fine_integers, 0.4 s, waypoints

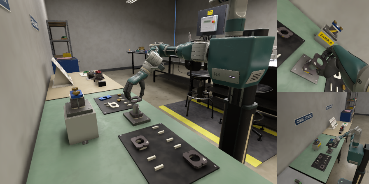R 451 -231 114, 11 -1 -99, 99 0 11, 46, tips 15 16 124, 21 76 125, 4 78 126, -13 72 121, -27 73 109. Base. Camera 781 460 390, -43 -85 -31, -89 46 -3
45059,-23072,11440,21546,21599,1035,4608,1533,1587,12394,2072,7610,12470,360,7780,12551,-1284,7200,12114,-2740,7286,10919,0,0,0

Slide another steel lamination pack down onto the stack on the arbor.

44593,-22939,9980,20838,21068,1960,3137,1612,2949,12199,2072,6897,12359,368,7085,12397,-1279,7263,12111,-2734,7271,10918,-1,4,-2
